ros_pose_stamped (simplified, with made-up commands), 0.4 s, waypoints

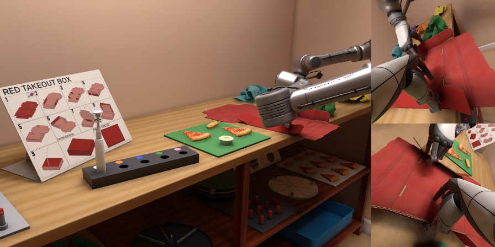R 655 -119 907, -1 -21 -98, 9 97 -21, 45, tips 12 8 133, 16 91 135, 7 47 80, -10 44 71. L 566 55 905, 2 -3 -100, -48 88 -4, 24, tips 15 -21 122, 17 -76 124, 7 -47 80, -11 -43 71. Base. Camera -224 1346 1360, 71 -64 -30, -67 -74 0
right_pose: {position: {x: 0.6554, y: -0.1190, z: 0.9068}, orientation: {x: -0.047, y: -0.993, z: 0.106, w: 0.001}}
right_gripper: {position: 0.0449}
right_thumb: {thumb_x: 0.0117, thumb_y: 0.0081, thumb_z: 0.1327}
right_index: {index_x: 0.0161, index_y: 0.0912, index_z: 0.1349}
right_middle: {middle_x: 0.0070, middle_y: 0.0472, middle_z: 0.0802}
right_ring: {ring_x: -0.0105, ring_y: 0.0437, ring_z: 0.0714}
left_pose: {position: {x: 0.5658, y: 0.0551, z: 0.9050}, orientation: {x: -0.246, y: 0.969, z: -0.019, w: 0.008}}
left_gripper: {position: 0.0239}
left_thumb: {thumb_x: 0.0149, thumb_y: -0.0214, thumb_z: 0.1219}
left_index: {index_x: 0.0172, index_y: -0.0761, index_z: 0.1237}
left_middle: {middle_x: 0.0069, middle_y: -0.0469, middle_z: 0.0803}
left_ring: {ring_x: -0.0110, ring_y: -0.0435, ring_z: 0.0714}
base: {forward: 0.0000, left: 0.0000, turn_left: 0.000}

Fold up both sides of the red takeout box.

right_pose: {position: {x: 0.6542, y: -0.1222, z: 0.8887}, orientation: {x: -0.046, y: -0.990, z: 0.130, w: 0.008}}
right_gripper: {position: 0.0537}
right_thumb: {thumb_x: 0.0118, thumb_y: 0.0093, thumb_z: 0.1337}
right_index: {index_x: 0.0173, index_y: 0.1114, index_z: 0.1332}
right_middle: {middle_x: 0.0070, middle_y: 0.0472, middle_z: 0.0803}
right_ring: {ring_x: -0.0105, ring_y: 0.0435, ring_z: 0.0710}
left_pose: {position: {x: 0.5655, y: 0.0528, z: 0.8858}, orientation: {x: -0.251, y: 0.968, z: -0.026, w: 0.006}}
left_gripper: {position: 0.0083}
left_thumb: {thumb_x: 0.0170, thumb_y: -0.0370, thumb_z: 0.1230}
left_index: {index_x: 0.0175, index_y: -0.0763, index_z: 0.1241}
left_middle: {middle_x: 0.0068, middle_y: -0.0470, middle_z: 0.0804}
left_ring: {ring_x: -0.0110, ring_y: -0.0436, ring_z: 0.0710}
base: {forward: 0.0000, left: -0.0001, turn_left: 0.000}
